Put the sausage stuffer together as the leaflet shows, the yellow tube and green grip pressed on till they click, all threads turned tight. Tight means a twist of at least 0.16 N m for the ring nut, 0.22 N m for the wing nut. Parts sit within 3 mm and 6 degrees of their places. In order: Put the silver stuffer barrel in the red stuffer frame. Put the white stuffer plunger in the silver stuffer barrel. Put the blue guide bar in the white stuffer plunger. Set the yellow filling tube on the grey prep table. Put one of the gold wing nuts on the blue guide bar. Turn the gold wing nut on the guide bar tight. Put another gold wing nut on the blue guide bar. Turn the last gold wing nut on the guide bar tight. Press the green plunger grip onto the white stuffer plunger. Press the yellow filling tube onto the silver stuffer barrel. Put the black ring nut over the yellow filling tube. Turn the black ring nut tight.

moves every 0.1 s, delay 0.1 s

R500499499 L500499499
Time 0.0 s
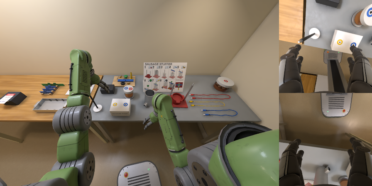C548 R530649319500600500402500482126t518426647i518574647m482574647r482426647e550613250 L429618366500600500598500518126t518574647i518426647m482426647r482574647e442578293

R500497499 L500497499
R500491499e500491501 L500490499e500491501
R501483499e500483501 L500482498e500483501
R501475499e500477501 L500474498e500477501
R500473498e500475501 L501473498e500475501
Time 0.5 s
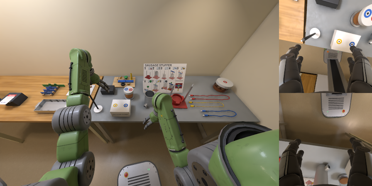C548 R530648319500600500402500482126t518426647i518574647m482574647r482426647e550614249 L429617365500600500598500518126t518574647i518426647m482426647r482574647e442578293

R500475499e500476501 L500475499e500476501
R500478499e500478501 L500478499e500478501
R500479499e500479501 L500479499e500479501
R500480499e500481501 L500480499e500480501
R500486499e500485500 L500486499e501485500
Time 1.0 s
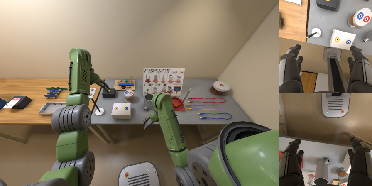C548 R530648319500600500402500482126t518426647i518574647m482574647r482426647e550613250 L429616366500600500598500518126t518574647i518426647m482426647r482574647e442578293

Re500494501
Re500499500 L501499498e500499500
Le500501501
hold
hold
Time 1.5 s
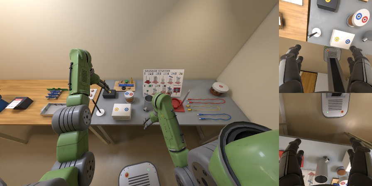C548 R530648319500600500402500482126t518426647i518574647m482574647r482426647e550612250 L429617366500600500598500518126t518574647i518426647m482426647r482574647e442577293

R495500503500497500500t500504500i500496500m500496500r500504500 L496501495502498503500t500496500i500504500m500504500r500496500
R488502508500494500500t500509500i500491500m500491500r500509500 L492504492505496506500t500490500i500510500m500510500r500490500
R481503513500491500500t500512500i500489500m500489500r500511500e493507521 L489508489506495509500t500488500i500512500m500512500r500488500e502511492
R475503518500488500500t500510500i500489500m500489500r500511500 L486510486508493511500t500490500i500511500m500511500r500489500
R469502525501485501500t500507500i500490500m500490500r500510500 L483513482511491514500t500493500i500511500m500511500r500489500
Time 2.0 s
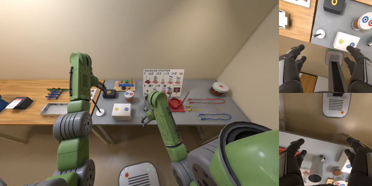C548 R524649324500600499404500472110t518437647i518563647m482563647r482437647e549612255 L425619363490599506597508524109t518563647i518437647m482437647r482563647e443580288

R463501529501484501500t500505500i500496500m500496500r500504500 L479515479513489516500t500495500i500511500m500511500r500489500
R461501530501484501500t500505500i500496500m500496500r500504500 L474518476515488518500t500495500i500511500m500511500r500489500
R463500530501485500500t500499501i500492501m500492501r500508501 L472521474517488519500t500494500i500511500m500511500r500489500
R468498526501488501500t500515501i500469498m500469498r500531498 L470523473519488520500t500493500i500511500m500511500r500489500
R474497521501491501500t500501499i500500499m500500499r500500499e484488523 L469524473520488519500t500492500i500511500m500511500r500489500
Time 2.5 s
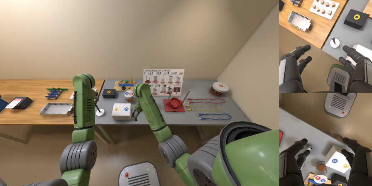C548 R505650340501600499415500447092t518444648i518552648m482552648r482448648e539612273 L411627352458586528584526548083t518553647i518454647m482454647r482546647e447601267

R481498516501494501500t500511499i500491499m500491499r500509499 L469525472521488518500t500491500i500512500m500512500r500488500
R487498511501496501500t500494499i500516500m500516500r500484500 L468525472522488518500t500491500i500512500m500512500r500488500
R494498505 L467526472523490518500t500491500i500512500m500512500r500488500
L466527473523491518500t500490500i500513500m500513500r500487500
Ri500504499m500504499r500496499 L465528472524492517500t500488500i500506500m500506500r500494500
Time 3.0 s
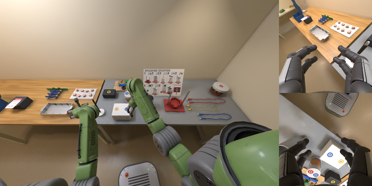C548 R497649346500600499420500440089t518447647i518552647m482552647r482448647e534608282 L393640339427552545563524574052t518539647i518471647m482471647r482529647e452622239

R501500499 L466527474523493516500t500488500i500506500m500506500r500494500
L469525476521495515500t500487500
L472523479519496513500t500490497i500517495m500517495r500483495
L477520483516498510500t500498500i500501500m500501500r500499500
L501498500500500500500t500499500
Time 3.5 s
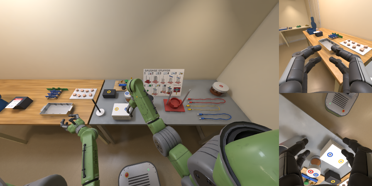C548 R497649346500600500420500440093t518446647i518554646m482554646r482446646e534609282 L377650328415518549551509585020t518521646i518485645m482485645r482515645e456633225

hold
hold
Li500499500m500499500r500501500
L500500499500500500500
L500499499
hold
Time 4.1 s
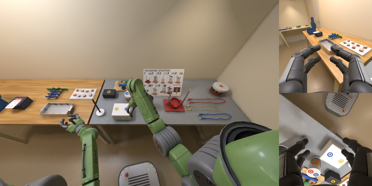C548 R497649346500600500420500440093t518446647i518554646m482554646r482446646e534609282 L377650328415518550552509585026t518521646i518479647m482479647r482521647e456633225

hold
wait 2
L501501499500499500500e499494502
L503505501503494502500
L504511503505488505500
L499509504507485507500
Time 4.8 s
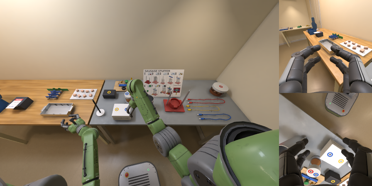C548 R497650346500600500420500440093t518446647i518554646m482554646r482446646e534610282 L378652329413516547549509587026t518521646i518479647m482479647r482521647e455633226

L494509502508485507500
L491509499507486506500
L491508498506488505500
L495504498504492503500
L499501498
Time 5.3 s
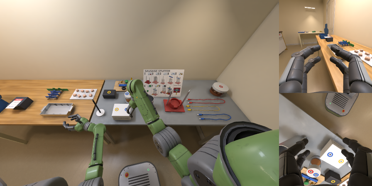C548 R497650346500600500420500440093t518446647i518554646m482554646r482446646e534610282 L374657329403501525525501597026t518521646i518479647m482479647r482521647e451638240

hold
hold
hold
hold
L500499499
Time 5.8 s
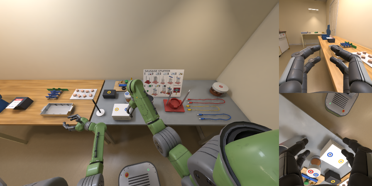C548 R497650346500600500420500440093t518446647i518554646m482554646r482446646e534610282 L374657329402500522522500598026t518521646i518479647m482479647r482521647e451638242

hold
hold
hold
B501496497
L501499499 B502486489
B504472479
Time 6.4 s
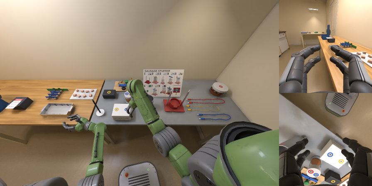C548 R498650346500600500420500440093t518446647i518554646m482554646r482446646e534610282 L374657328402500522522500598026t518521646i518479647m482479647r482521647e452638242

B506459469
B507451463
B507449462
B506453465
B505462471
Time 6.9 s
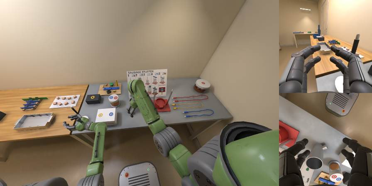C548 R498651346500600499420499440093t518446647i518554646m482554646r482446646e534610281 L375657328402500522522500598026t518521646i518479647m482479647r482521647e451638241

B504475481
B502490492
hold
L495502499
hold
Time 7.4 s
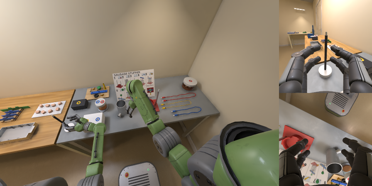C548 R496650346499600500420499440093t518446647i518554646m482554646r482446646e531610282 L372657328402500521521500598026t518521646i518479647m482479647r482521647e449638241

hold
hold
hold
hold
hold
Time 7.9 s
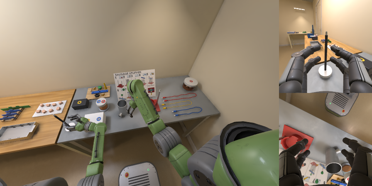C548 R497650346500600500420499440093t518446647i518554646m482554646r482446646e533610282 L374657328402500522522500598026t518521646i518479647m482479647r482521647e450638241

hold
hold
R495500504
R489500510
R481500516
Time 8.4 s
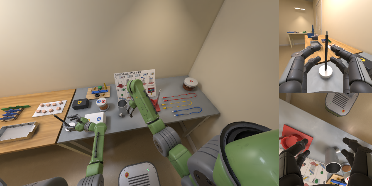C548 R497650347500600500420500440093t518446647i518554646m482554646r482446646e533610283 L374657328402500522522500598026t518521646i518479647m482479647r482521647e451638242

R475501520
R467501526
R462501530
R461501531
R463501530
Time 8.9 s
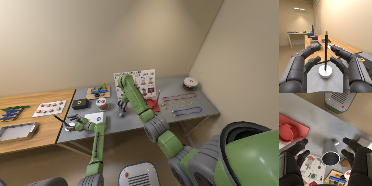C548 R482651359500600499420500440093t518446647i518554646m482554646r482446646e522606297 L374657328402500522522500598026t518521646i518479647m482479647r482521647e451638241

R468500525501499501500
R474500520
R482500514502500501500
R488499510
R495499505
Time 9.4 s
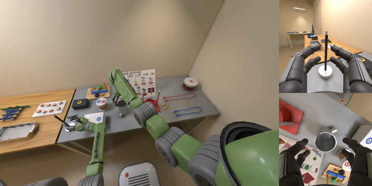C548 R466652372501600499420500440093t518446647i518554646m482554646r482446646e510598309 L374657328402500522522500598026t518521646i518479647m482479647r482521647e451638241

R499499501
hold
hold
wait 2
R502499498
R503499498
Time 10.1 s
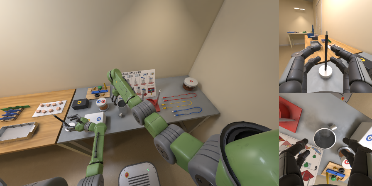C548 R464652374500600500420500440093t518446647i518554646m482554646r482446646e509597311 L374657328402500522522500598026t518521646i518479647m482479647r482521647e451638241

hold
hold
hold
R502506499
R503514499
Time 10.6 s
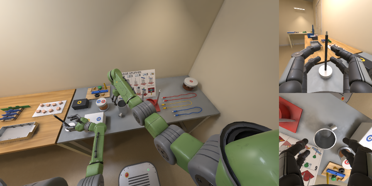C548 R464652374500600500420500440093t518446647i518554646m482554646r482446646e509597310 L374657328402500522522500598026t518521646i518479647m482479647r482521647e451638241

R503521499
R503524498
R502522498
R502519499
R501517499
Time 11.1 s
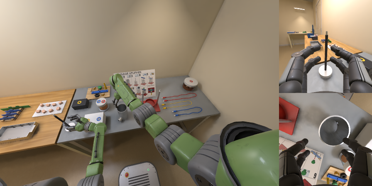C548 R465663373500600500420500440092t518446647i518554646m482554646r482446646e510602310 L374657328402500522522500598026t518521646i518479647m482479647r482521647e451638241

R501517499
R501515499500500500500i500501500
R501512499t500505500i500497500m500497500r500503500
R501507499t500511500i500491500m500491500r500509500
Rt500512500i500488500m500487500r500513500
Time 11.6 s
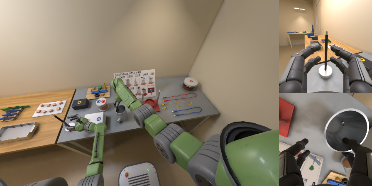C548 R465671374500600500420500439090t518447647i518553647m482554646r482446646e510604310 L374657328402500522522500598026t518521646i518479647m482479647r482521647e451638241

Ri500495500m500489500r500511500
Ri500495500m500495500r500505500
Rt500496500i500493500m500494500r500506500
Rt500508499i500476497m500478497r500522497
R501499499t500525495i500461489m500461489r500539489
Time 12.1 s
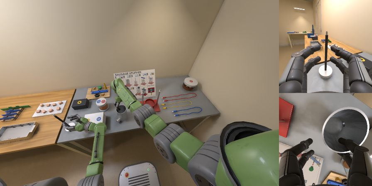C548 R465672373500600500420500439068t518458647i518541647m482541646r482459646e510604310 L374657328402500522522500598026t518521646i518479647m482479647r482521647e451638241

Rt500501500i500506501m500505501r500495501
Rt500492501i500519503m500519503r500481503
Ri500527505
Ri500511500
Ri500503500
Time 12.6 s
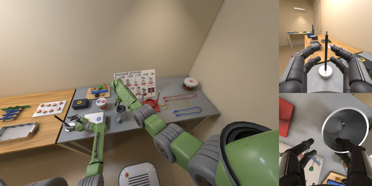C548 R465672373500600500420500440061t518461647i518538647m482537647r482463647e510604310 L374657328402500522522500598026t518521646i518479647m482479647r482521647e451638241

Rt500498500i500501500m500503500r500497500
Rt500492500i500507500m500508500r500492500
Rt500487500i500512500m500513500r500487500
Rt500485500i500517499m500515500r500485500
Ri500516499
